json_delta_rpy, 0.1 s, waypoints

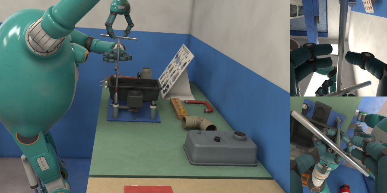R 314 -105 395, 0 0 -100, -98 -18 0, 40, tips 0 -29 145, 12 28 147, -12 28 147. L 310 -102 289, -28 -96 1, 96 -28 0, 18, tips 0 18 129, 12 -17 130, -12 -17 131. Base. Camera -34 -1387 572, 34 89 -32, 94 -33 7

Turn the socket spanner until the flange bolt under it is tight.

{"right": {"position": {"x": 5.1, "y": 2.7, "z": 17.0}, "rotation": {"roll": 0.1, "pitch": 0.0, "yaw": 55.3}, "thumb": {"thumb_x": 0.0, "thumb_y": -0.1, "thumb_z": -0.2}, "index": {"index_x": 0.0, "index_y": 0.3, "index_z": 0.1}, "middle": {"middle_x": 0.0, "middle_y": -0.1, "middle_z": 0.0}}, "left": {"position": {"x": 0.5, "y": 0.0, "z": -1.2}, "thumb": {"thumb_x": 0.0, "thumb_y": -0.9, "thumb_z": 0.1}, "index": {"index_x": 0.0, "index_y": -0.1, "index_z": -0.1}, "middle": {"middle_x": 0.0, "middle_y": -0.1, "middle_z": -0.1}}, "base": {"forward": 0.1, "left": -0.5, "turn_left": 0.0}}
